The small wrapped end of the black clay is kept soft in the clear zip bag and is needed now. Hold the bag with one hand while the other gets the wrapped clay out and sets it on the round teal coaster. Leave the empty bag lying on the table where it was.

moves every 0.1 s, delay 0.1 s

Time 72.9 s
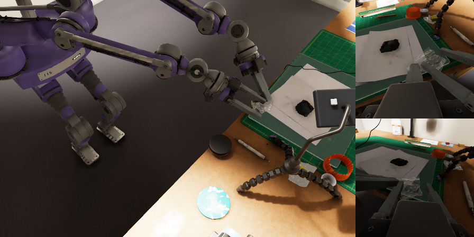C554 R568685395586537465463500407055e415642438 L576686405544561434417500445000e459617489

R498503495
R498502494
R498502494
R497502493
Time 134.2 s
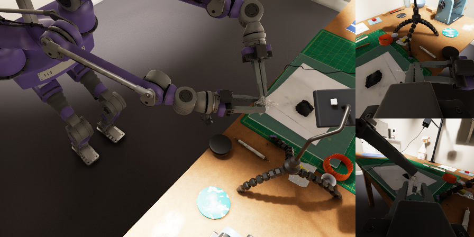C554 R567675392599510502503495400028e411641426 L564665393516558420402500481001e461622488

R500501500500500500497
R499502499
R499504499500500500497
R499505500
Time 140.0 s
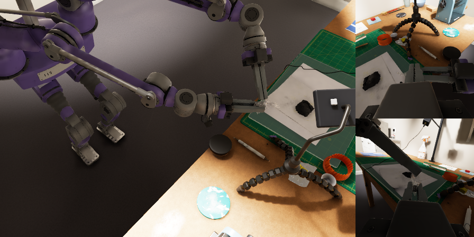C554 R567677392599510502503495400010e411643426 L564667391516558420402500481001e462624487

L500499500
hold
hold
hold
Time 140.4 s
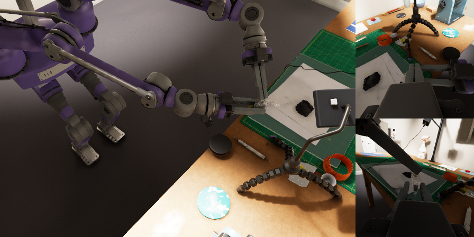C554 R567677392599510502503495400026e411643426 L564666391516558420402500481001e462624487

hold
hold
hold
R500498500500500501500
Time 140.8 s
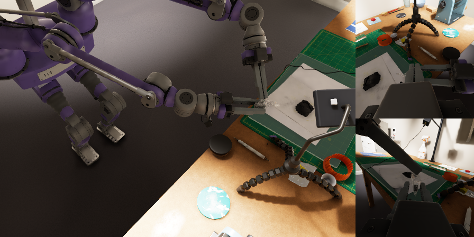C554 R567677392599510502503495400026e411643426 L564666391516558420402500481001e462624487

R501495500501500502500
R503491500502499503500
R503489500502498504500
R502491500501498503500
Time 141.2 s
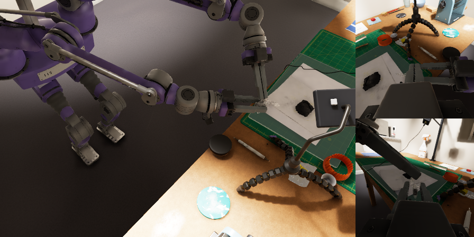C554 R568675392599513503504497400026e411643426 L564666391516558420402500481001e462624487

R501493500501499502500
hold
hold
hold
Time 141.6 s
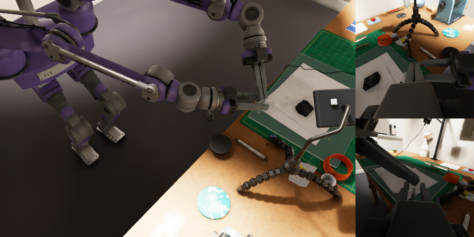C554 R568672392598516505506498400026e411643426 L564666391516558420402500481001e462624487

R501500500500500500481
hold
R500500500
hold
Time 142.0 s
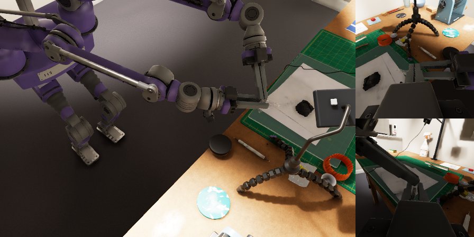C554 R569672392598516505506498400008e411644426 L564666391516558420402500481001e462624487

R500500500500500500497
hold
R500500500500500500505
hold
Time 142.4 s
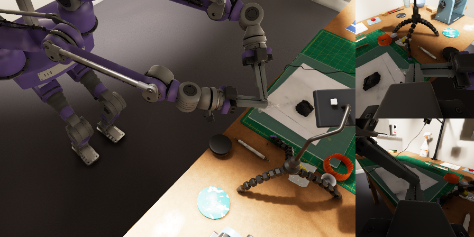C554 R568672392598516505506498400002e411644426 L564666391516558420402500481001e462624487

hold
hold
hold
hold
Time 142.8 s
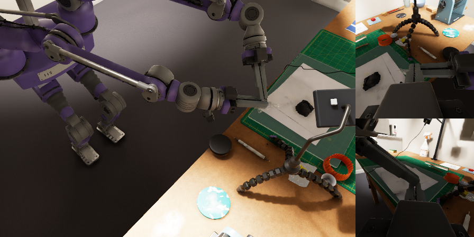C554 R568672392598516505506498400004e411644426 L564666391516558420402500481001e462624487

R500501500
R500502500
R500503500
R501504500
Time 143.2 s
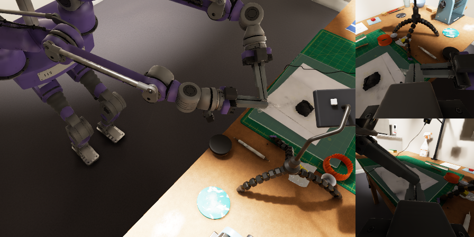C554 R568672392599516505506498400004e411644426 L564666391516558420402500481001e462624487

R501505500
R500506500
R500505499
R500504499
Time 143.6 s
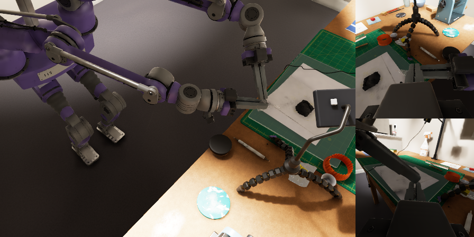C554 R569674392599516505506498400004e412645426 L564667391516558420402500481001e462624487

hold
hold
hold
hold
